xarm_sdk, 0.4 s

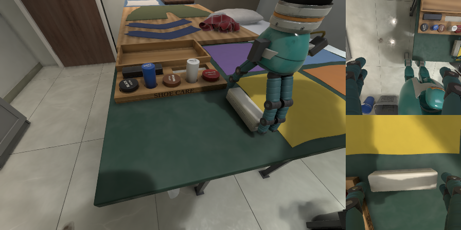R 371 -233 838, 1 0 -100, -100 0 -1, 126, tips 0 -75 145, 12 74 146, -12 74 147. L 399 182 1254, 0 0 -100, 0 -100 0, 126, tips 0 75 145, 12 -74 147, -12 -74 147. Base. Head -12 48. Camera 185 -16 1041, 65 -14 -74, -21 -98 0
right.set_servo_cartesian([370.5, -232.6, 838.0, -179.6, -0.2, -90.2])
right.set_gripper_position(850)
right.move_thumb(0.0, -75.4, 145.4)
right.move_index(11.5, 74.1, 146.3)
right.move_middle(-11.5, 73.8, 146.6)
left.set_servo_cartesian([399.4, 181.8, 1254.4, 179.9, 0.0, 0.0])
left.set_gripper_position(850)
left.move_thumb(0.0, 75.1, 145.4)
left.move_index(11.5, -74.1, 146.5)
left.move_middle(-11.5, -74.1, 146.5)
base.move(0.0, 0.0, 0.0)
head.move(-12.0, 48.1)

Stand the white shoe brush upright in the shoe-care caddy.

right.set_servo_cartesian([370.5, -232.6, 830.0, -179.5, -0.2, -90.2])
right.move_thumb(0.0, -72.9, 145.4)
right.move_index(11.5, 71.1, 146.3)
right.move_middle(-11.5, 71.3, 146.6)
left.set_servo_cartesian([399.2, 182.0, 1254.7, 179.9, 0.1, 0.0])
